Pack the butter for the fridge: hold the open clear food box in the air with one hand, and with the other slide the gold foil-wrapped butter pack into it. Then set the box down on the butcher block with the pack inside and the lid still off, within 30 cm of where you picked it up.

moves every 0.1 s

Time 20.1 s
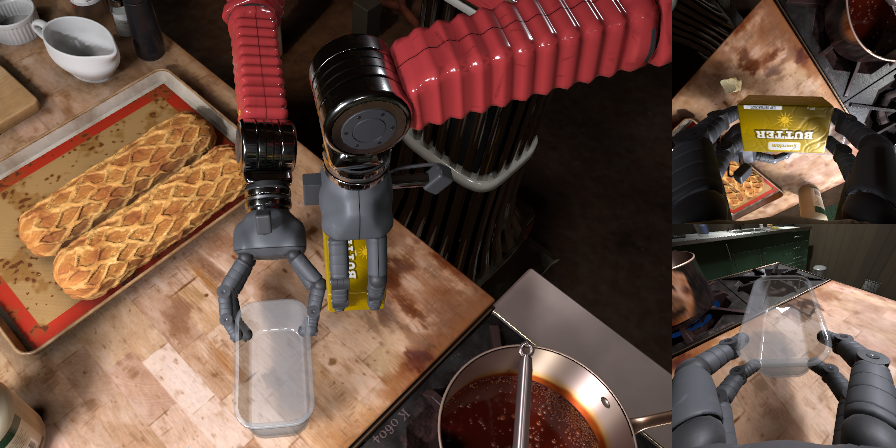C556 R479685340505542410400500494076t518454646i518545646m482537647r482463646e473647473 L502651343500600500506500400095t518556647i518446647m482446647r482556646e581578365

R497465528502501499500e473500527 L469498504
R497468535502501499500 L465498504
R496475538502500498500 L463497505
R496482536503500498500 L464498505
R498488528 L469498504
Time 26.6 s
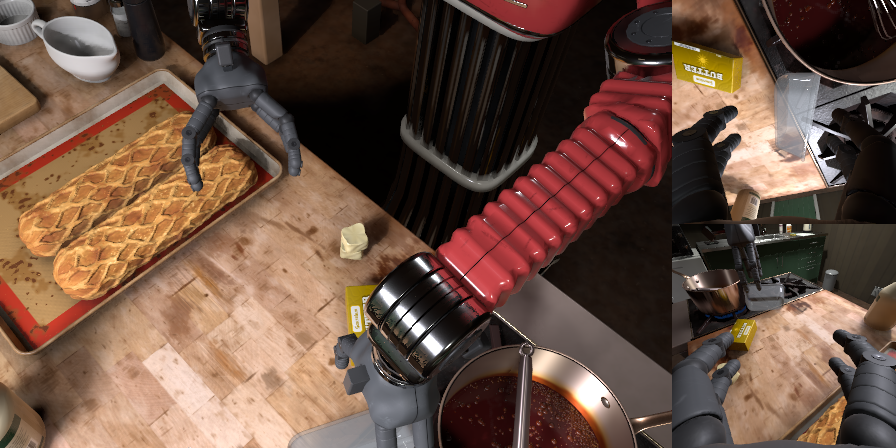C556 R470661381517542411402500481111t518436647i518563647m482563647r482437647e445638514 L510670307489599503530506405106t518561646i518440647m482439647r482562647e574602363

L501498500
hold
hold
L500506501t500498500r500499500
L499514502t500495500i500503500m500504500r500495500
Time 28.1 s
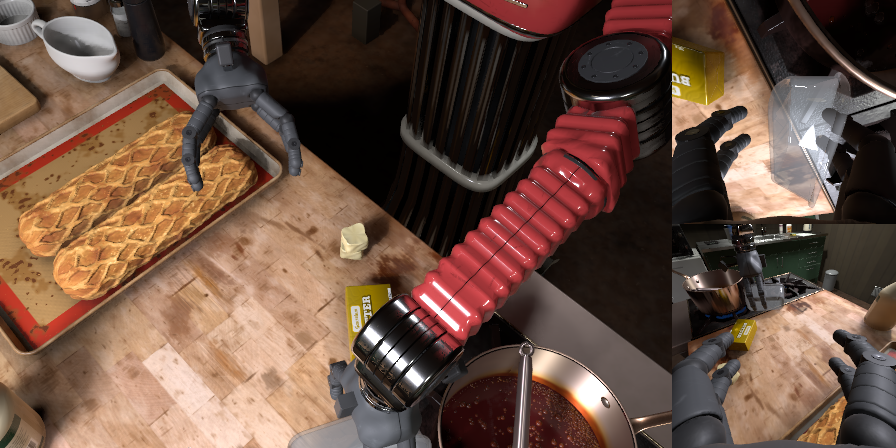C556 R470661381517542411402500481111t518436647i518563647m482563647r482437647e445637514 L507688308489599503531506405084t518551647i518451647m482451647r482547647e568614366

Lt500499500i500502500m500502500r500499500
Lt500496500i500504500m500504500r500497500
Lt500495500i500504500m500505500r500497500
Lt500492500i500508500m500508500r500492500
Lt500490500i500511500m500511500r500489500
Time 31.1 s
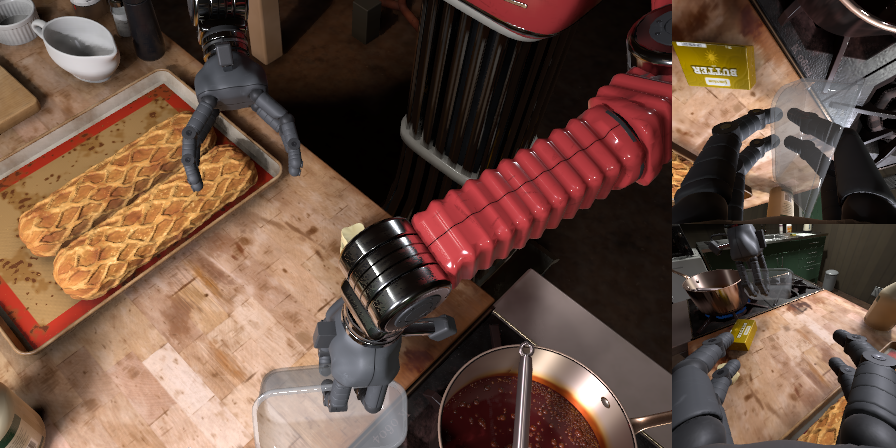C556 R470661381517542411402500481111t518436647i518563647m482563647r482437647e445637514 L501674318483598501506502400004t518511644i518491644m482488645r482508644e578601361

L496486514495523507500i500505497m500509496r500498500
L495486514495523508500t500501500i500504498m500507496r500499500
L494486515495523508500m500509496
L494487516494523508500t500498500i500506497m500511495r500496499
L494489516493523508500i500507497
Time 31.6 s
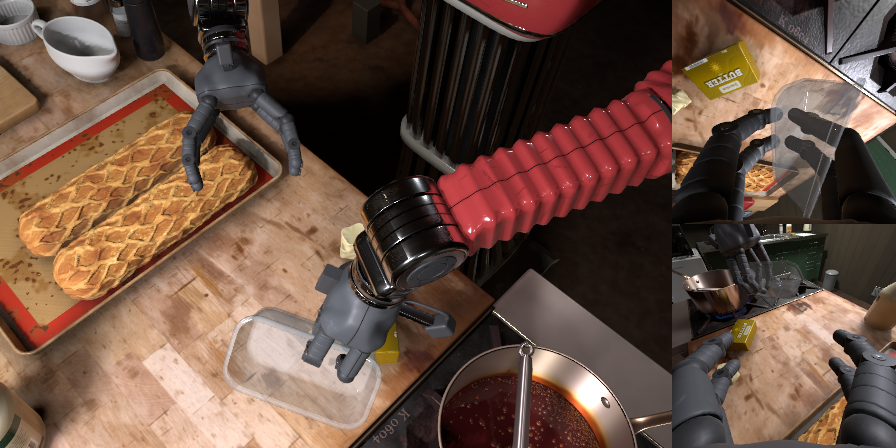C556 R470661381517542411402500481111t518436647i518563647m482563647r482437647e445637514 L497668325470595501466490406004t518511644i518491644m482488645r482509644e588597358

L494491516493523509500r500495498
L493493517492522510500
L492495517491520511500t500499500i500506497m500510495r500497499
L491497518490519511500t500501500i500505497m500509496r500498500
L491499519489519512500m500508496r500499500
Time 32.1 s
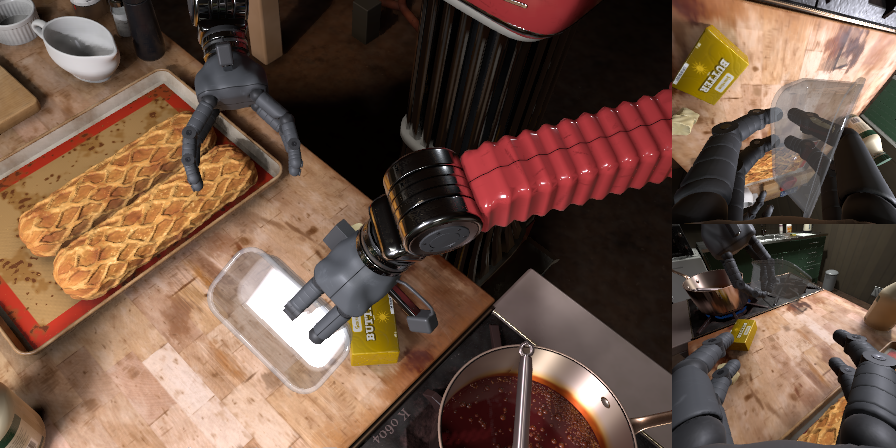C556 R470661381517542411402500481111t518436647i518563647m482563647r482437647e445637514 L492666334454589500439468428005t518511644i518491644m482488645r482509644e597598356

L490502520488519513500i500504498
L491505519487517513500t500499500i500506497m500510495r500497499e515506498
L490506519487516514500t500498500m500511495r500495499e512507498
L489508520487515514500i500507497
L488509521486515515500m500512494r500495498
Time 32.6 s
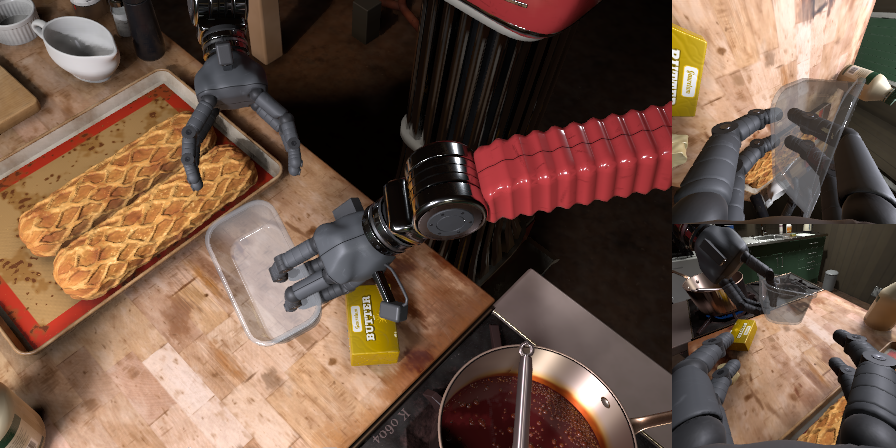C556 R470661381517542411402500481111t518436647i518563647m482563647r482437647e445637514 L486669344434575498433439458004t518511644i518491644m482488645r482509644e603601355

L489510521486514516500
L490510519487514516500t500499500i500506497m500510495r500497499
L491509518489513514500t500501500i500505497
L493506514491509510500m500509496r500498500
L495503510494506507500i500504498
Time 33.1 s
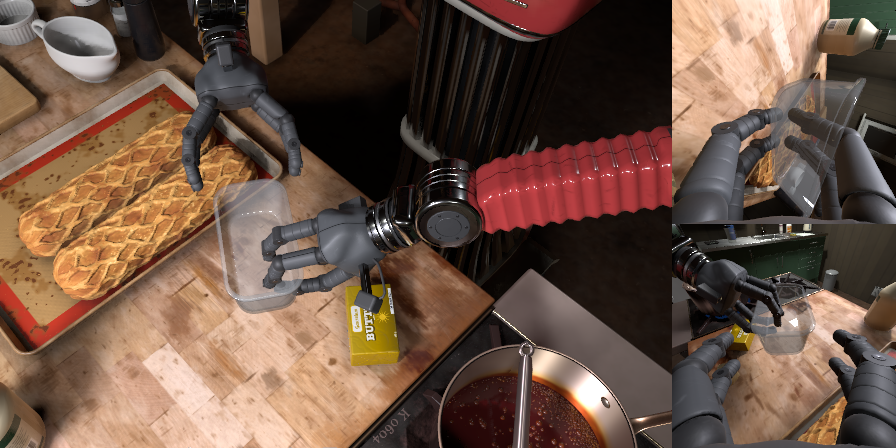C556 R470661381517542411402500481111t518436647i518563647m482563647r482437647e445637514 L481674352418558500443419486005t518512644i518491644m482488645r482509644e605609355

L498501505497503504500t500499500i500506497m500511495r500497499
Lt500498500i500507497m500512494r500495498
hold
hold
R503502491500501501500t500503500i500499500r500501500
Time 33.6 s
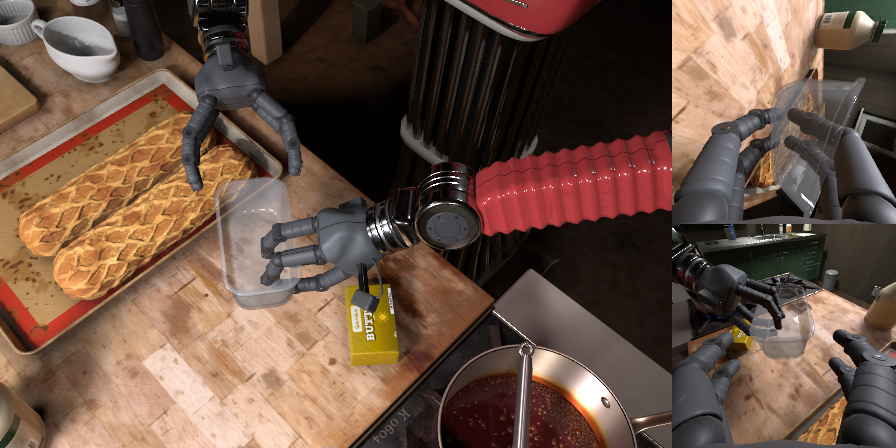C556 R470661381517542411402500481111t518436647i518563647m482563647r482437647e445637514 L480674353417556500445418488004t518511644i518491644m482488645r482508644e606611355

R506506480500501502500t500502500 Lt500499500r500496499
R508510472500501504500t500508501i500490501m500491501r500510501 Li500506497m500511495r500497499
R508511470500501505500t500501500i500500499m500500499r500500499 Lt500500501
R507509473500501504500i500499500m500500499r500501500 Li500505497m500510495r500498499
R506506480500501503500i500503499m500502499r500497499 Li500505498r500498500
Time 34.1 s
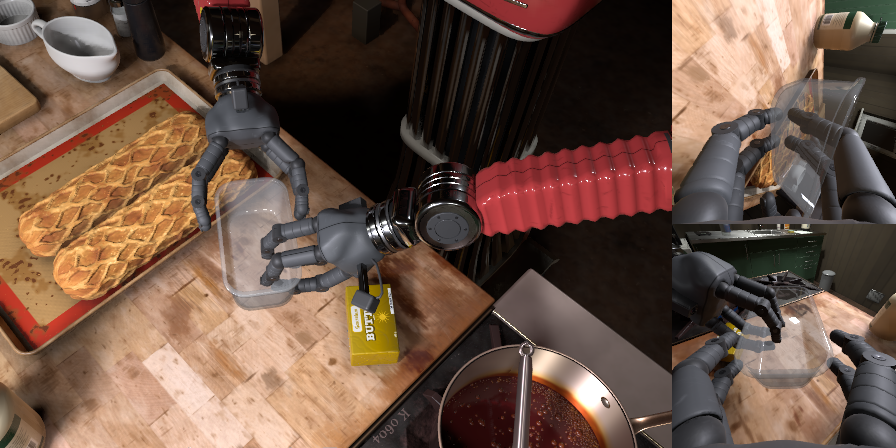C556 R473666367513544411402494483104t518439647i518560647m482561647r482440647e450641501 L480674353417556500445418488005t518511645i518491644m482488645r482509644e606611355

R503502489 Lt500501500i500504498m500509496r500499500
R502500497 Lt500502500i500503498m500508496r500500501
Ri500501500 Li500502499m500506497r500501501
Li500503499m500507497r500499500
Rt500504500i500498500m500498500r500502500 Lt500497499i500506497m500511494r500494497
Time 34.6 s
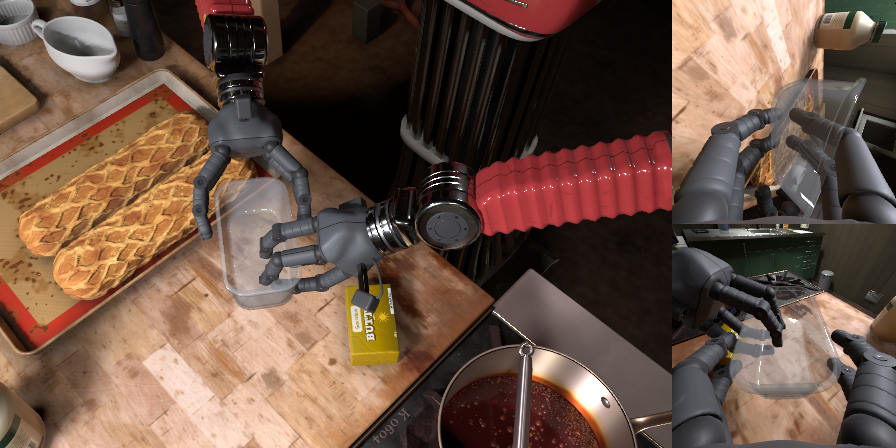C556 R474667365512544411402493483106t518439647i518561647m482561647r482439646e452642499 L480674353417556500445418488007t518513645i518490644m482488645r482510645e606611355

Rt500507500i500494500m500495500r500506500 Li500507497r500493497
Rt500510500i500491500m500492500r500509500
Rt500509500i500489500m500490500r500511500 Lm500512495r500495499
Rt500507500i500489500m500489500r500511500
Rt500505500i500488500m500488500r500511500
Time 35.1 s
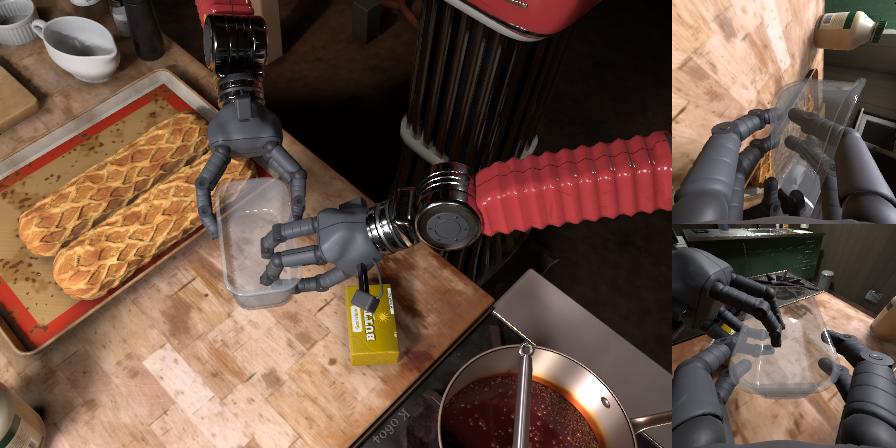C556 R474667365512544411402493483081t518452647i518549646m482548647r482453646e452642499 L480674353417556500445418488005t518512644i518491644m482488645r482509644e606611355

Rt500504500i500499500m500488500r500511500
Rt500493500i500502500m500495500r500505500 Lm500512494
Rt500498500i500495500m500497500
Rt500506500i500483499m500487499r500512499 Lr500495498
Rt500516500i500475498m500477497r500523497
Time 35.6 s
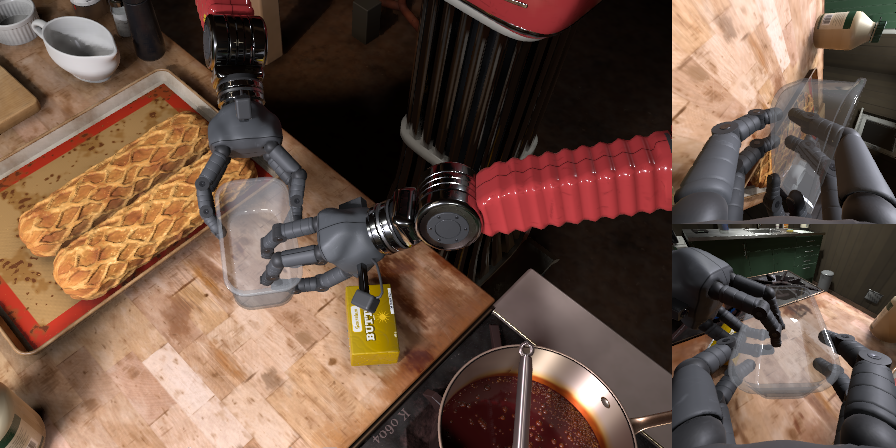C556 R474667365512544411402493483079t518451647i518546646m482543647r482456646e452642499 L480674353417556500445417488005t518512644i518491644m482488645r482509644e606611355

Rt500517499i500473496m500474495r500527495
Rt500515499
Rt500513499m500474495
Rr500526496
hold
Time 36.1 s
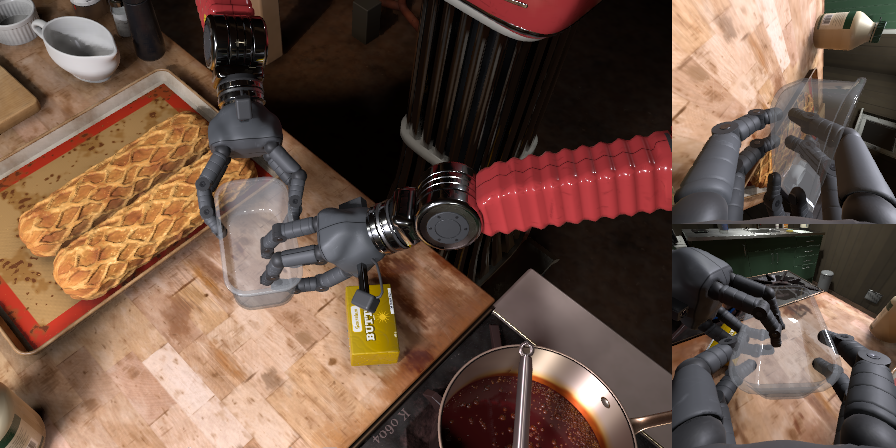C556 R474667365512544411402493483076t518454646i518546646m482542647r482458646e452642498 L480674353417556500445417488005t518512644i518491644m482488645r482509644e606611355

hold
Lt500499499i500503498m500506497r500497499
Lt500499500i500501500m500501500r500499500
Lt500501500i500499500m500499500r500501500
hold
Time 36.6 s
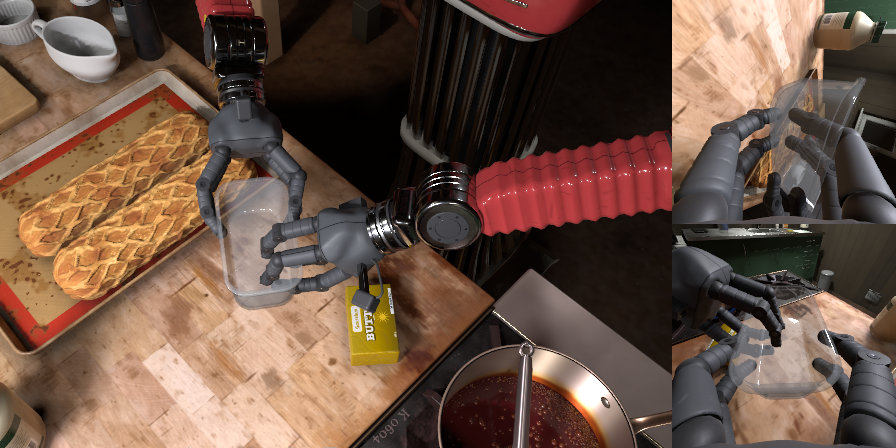C556 R474667365512544411402493483076t518454646i518546646m482542647r482458646e452642498 L480674353417556500445418488007t518512644i518489645m482486646r482510644e606611355

Lt500502500i500499499m500499499r500502500
Lt500502500r500502500
Lt500506500i500494500m500495499r500506500
Lt500511502i500488502m500489501r500514502
Lt500514502i500484503m500487502r500518502
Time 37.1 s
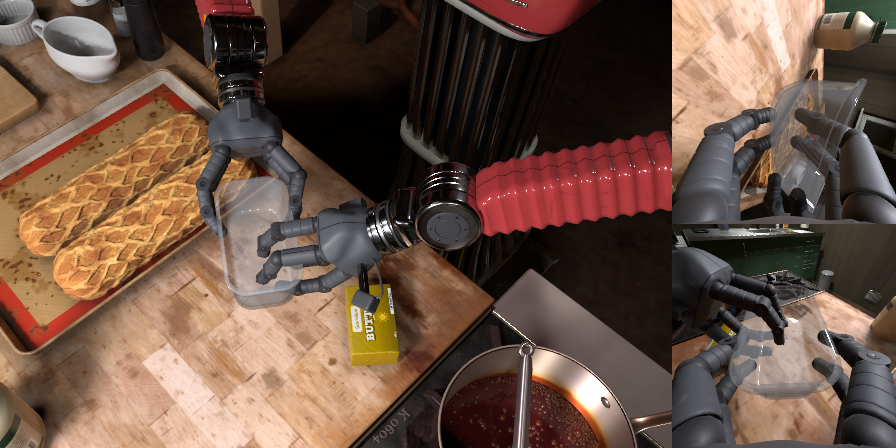C556 R474667365512544411402493483076t518454646i518546646m482542647r482458646e452642499 L480674353417556500445418488019t518519645i518484644m482482645r482516645e606611355

L500498501t500514502i500484502m500486502r500517502
Lt500513501i500485501m500487501r500514501
Lt500512500i500487500m500487500r500512500
Lt500512500i500487500m500487500r500512500
Lt500512500i500488500m500488500r500512500
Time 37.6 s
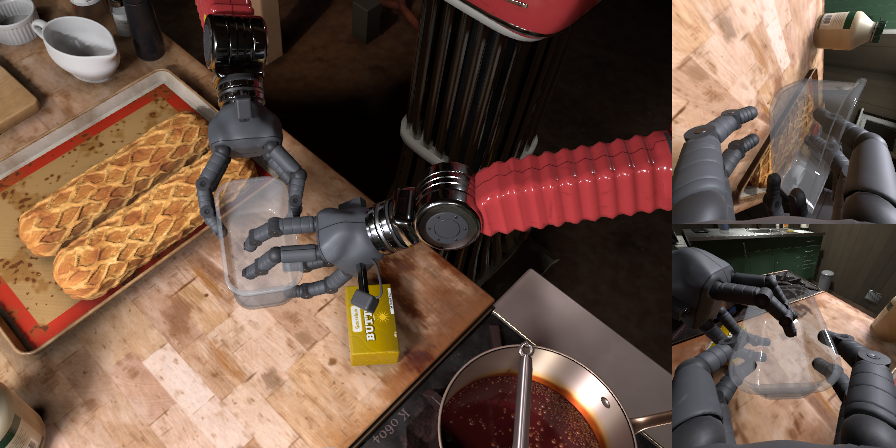C556 R474667365512544411402493483076t518454646i518546646m482542647r482458646e452642499 L480674353417556500445418488065t518542647i518460647m482460647r482540647e605611355

Lt500512500i500488500m500488500r500512500
Lt500511500i500488500m500488500r500512500
Lt500511500i500488500m500488500r500512500
Lt500511500i500488500m500488500r500512500
Lt500512500i500488500m500489500r500511500
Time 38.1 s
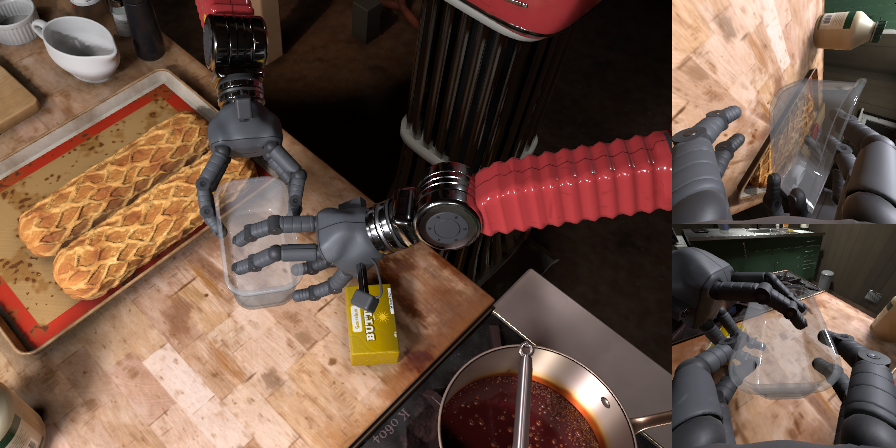C556 R474667365512544411402493483076t518454646i518546646m482542647r482458646e452642499 L480674353417556500445418488102t518560647i518442647m482442647r482558647e605611355

Lt500508500i500491500m500491500r500508500
Lt500506500
hold
Lt500502499
hold
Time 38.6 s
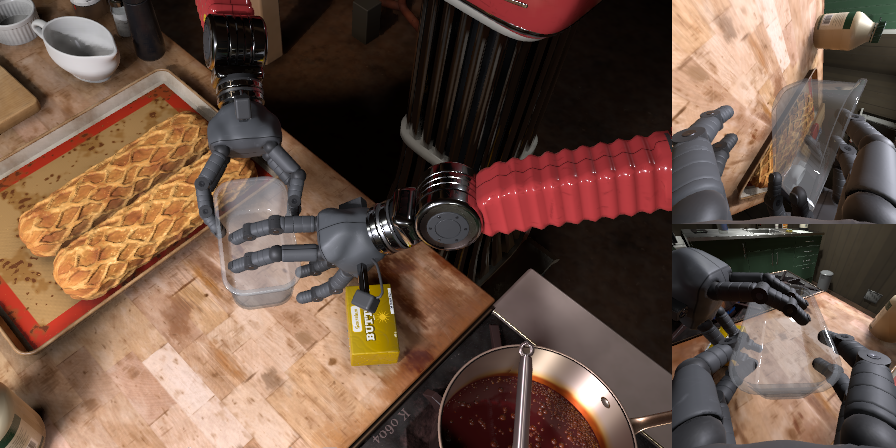C556 R474667365512544411402493484076t518454646i518546646m482542646r482458646e452642499 L480674353417555500445417488113t518564647i518435647m482435647r482564647e606611355

L505495501
L514489501t500502499
L526483501
L535478501501498499500t500499501e537487501
L537480501504493495500t500499501e534487502
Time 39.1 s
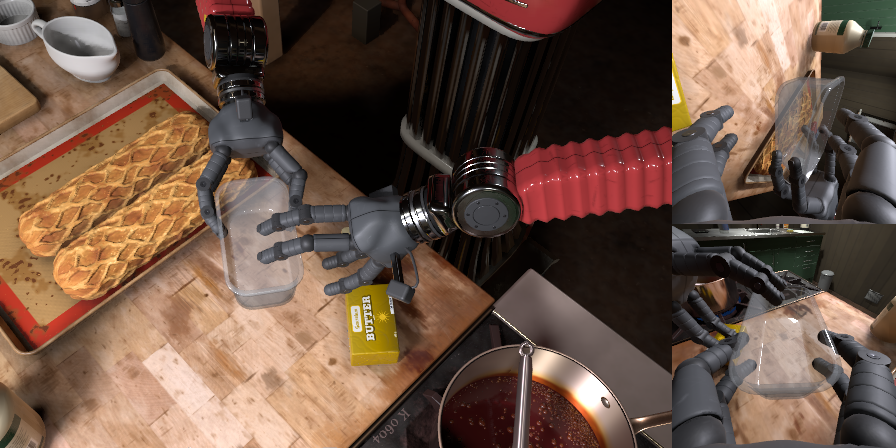C556 R474667365512544411402493483076t518454646i518546646m482542647r482458646e452642499 L491667352417556499444418486115t518566646i518435647m482435647r482564647e615608355

Re499497499 L533487500508485491500
L528496499511479488500
L523499497512477487500
L521504497513477487500
L518503498513477487500
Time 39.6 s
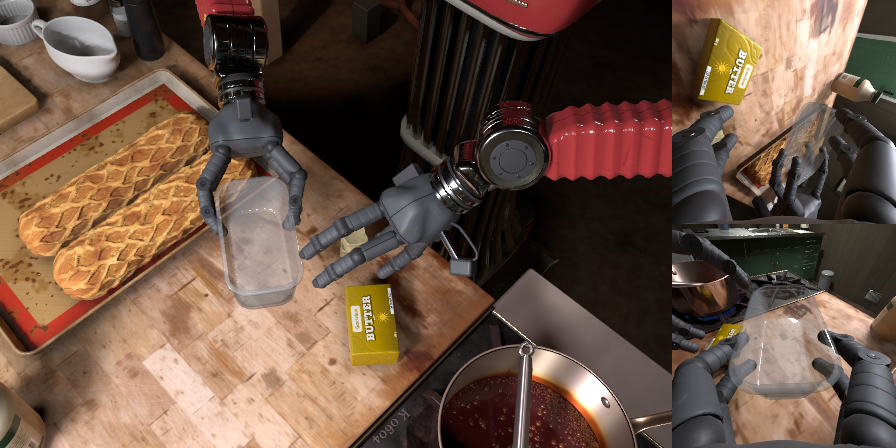C556 R474667365512544411402493483076t518454646i518546646m482542647r482458646e451641499 L504667351434574485441437450114t518565647i518435647m482435647r482564647e623605356

L516503498512477487500
L514504497512477486500
L511506496512477486500
L508508496513476486500
L505510496512477487500
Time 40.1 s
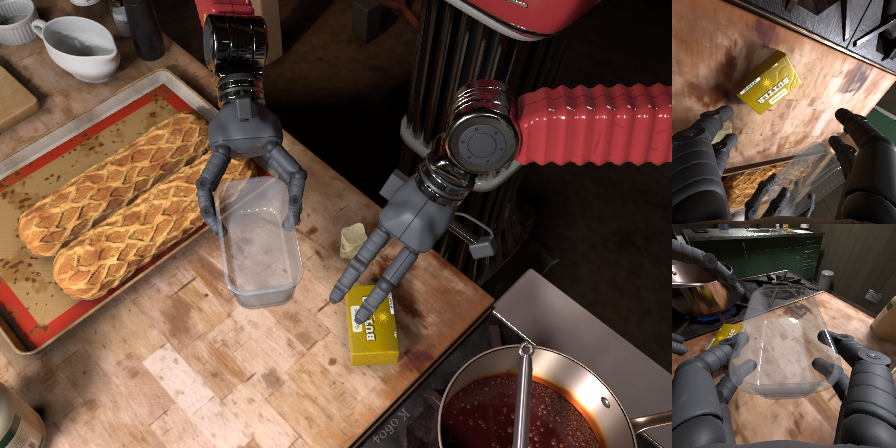C556 R474667365512544411402493483076t518454646i518546646m482542647r482458646e451641499 L511671348462590481458465417114t518565647i518435647m482435647r482564647e616603355

Re500501500 L503511496512477487500e470495500
L501512495512477487500
L499512494512477487500
L498513495512478487500
L497513495511479488500
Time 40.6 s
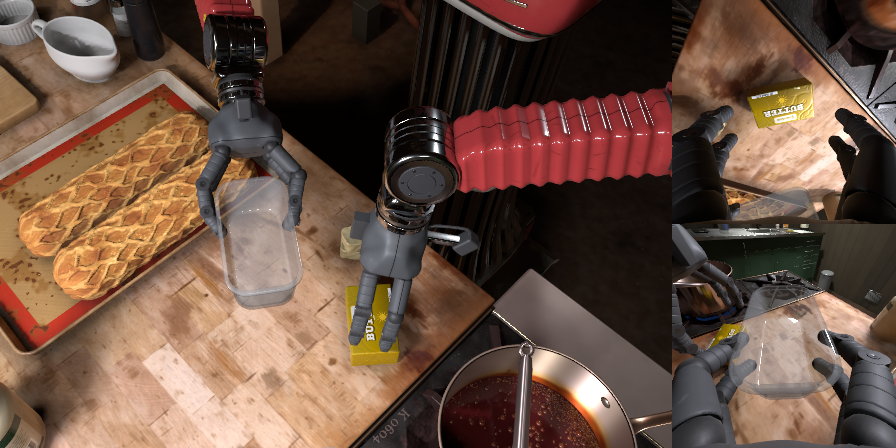C556 R474667365512544411402493483076t518454646i518546646m482542647r482458646e451641499 L511679346489599492490491401114t518565647i518435647m482435647r482564647e600602356

L498511496509482490500
L499507497507487493500
L500504499504492495500
hold
hold
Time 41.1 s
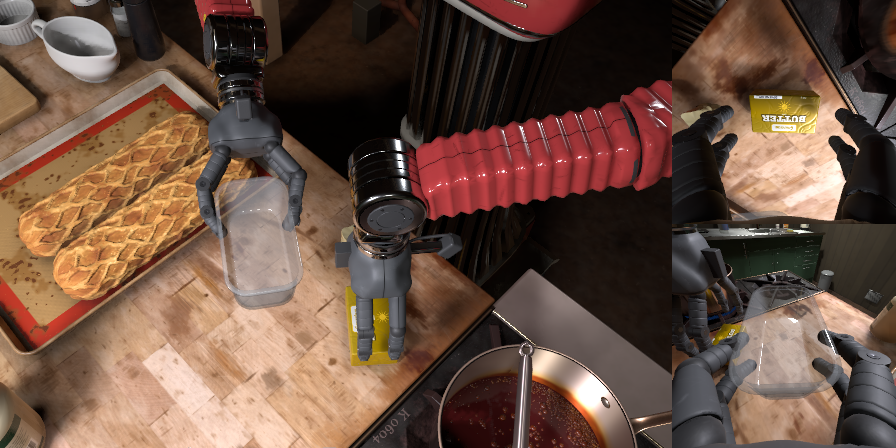C556 R474667365512544411402493483076t518454646i518546646m482542647r482458646e451641499 L511682345500600500506500400114t518565647i518435647m482435647r482564647e590605357

hold
L501498500
hold
L501499500
L500505501
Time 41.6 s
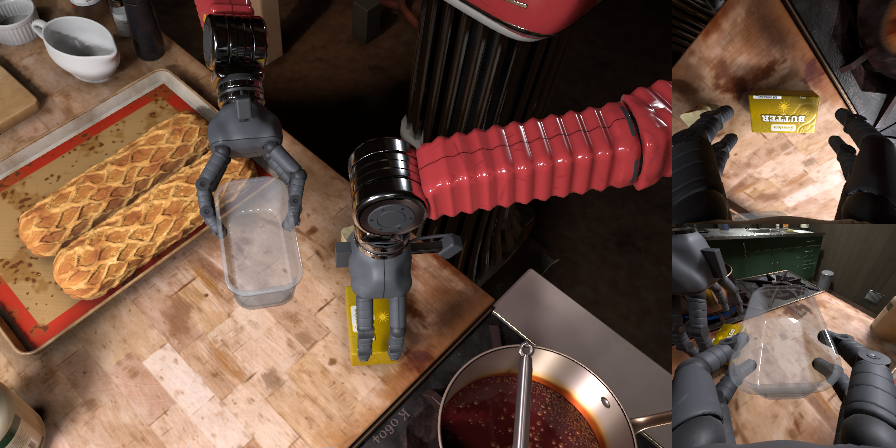C556 R474667365512544411402493483076t518454646i518546646m482542647r482458646e451641498 L511682345500600500506500400114t518565647i518435647m482435647r482564647e590605357

L500512501
L500518501
L501521500
L501518500501500500500
L501513500
